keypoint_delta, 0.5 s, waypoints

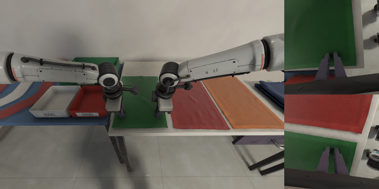R 78 451 347, -4 98 17, 0 17 -99, 14. L -99 451 347, 3 98 18, 0 18 -98, 13. Base. Head 0 43. Camera 1289, 0 68 73, 100 0 0

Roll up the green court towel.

R500502481 L500503481501501495501500504 B500500500
